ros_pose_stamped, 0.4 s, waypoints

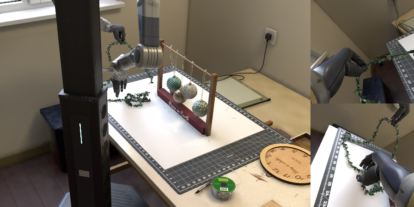R 253 -17 132, 0 0 -100, 93 38 0, 29, tips 15 25 124, 21 69 125, 4 69 126, -13 70 122, -28 72 109. L 648 70 239, 25 -19 -95, -81 49 -31, 0, tips 16 -41 124, 22 -52 126, 6 -52 126, -12 -47 122, -28 -49 109. Camera -1387 -538 1088, 84 17 -51, 21 -98 3
right_pose: {position: {x: 0.2529, y: -0.0175, z: 0.1323}, orientation: {x: -0.558, y: -0.830, z: 0.001, w: 0.000}}
right_gripper: {position: 0.0292}
right_thumb: {thumb_x: 0.0153, thumb_y: 0.0246, thumb_z: 0.1240}
right_index: {index_x: 0.0208, index_y: 0.0688, index_z: 0.1254}
right_middle: {middle_x: 0.0038, middle_y: 0.0687, middle_z: 0.1256}
right_ring: {ring_x: -0.0127, ring_y: 0.0699, ring_z: 0.1217}
right_little: {little_x: -0.0279, little_y: 0.0717, little_z: 0.1092}
left_pose: {position: {x: 0.6475, y: 0.0699, z: 0.2394}, orientation: {x: -0.484, y: 0.860, z: -0.145, w: 0.065}}
left_gripper: {position: 0.0000}
left_thumb: {thumb_x: 0.0156, thumb_y: -0.0408, thumb_z: 0.1243}
left_index: {index_x: 0.0218, index_y: -0.0519, index_z: 0.1260}
left_middle: {middle_x: 0.0058, middle_y: -0.0517, middle_z: 0.1255}
left_ring: {ring_x: -0.0122, ring_y: -0.0470, ring_z: 0.1215}
left_little: {little_x: -0.0275, little_y: -0.0491, little_z: 0.1089}

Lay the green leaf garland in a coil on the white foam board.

right_pose: {position: {x: 0.2874, y: -0.0296, z: 0.0839}, orientation: {x: -0.448, y: -0.894, z: -0.002, w: 0.001}}
right_gripper: {position: 0.0269}
right_thumb: {thumb_x: 0.0153, thumb_y: 0.0266, thumb_z: 0.1240}
right_index: {index_x: 0.0208, index_y: 0.0682, index_z: 0.1259}
right_middle: {middle_x: 0.0038, middle_y: 0.0677, middle_z: 0.1256}
right_ring: {ring_x: -0.0127, ring_y: 0.0682, ring_z: 0.1217}
left_pose: {position: {x: 0.6481, y: 0.0694, z: 0.2390}, orientation: {x: -0.484, y: 0.861, z: -0.144, w: 0.064}}
left_thumb: {thumb_x: 0.0207, thumb_y: -0.0801, thumb_z: 0.1006}
left_index: {index_x: 0.0188, index_y: -0.0280, index_z: 0.1138}
left_middle: {middle_x: 0.0050, middle_y: -0.0399, middle_z: 0.1187}
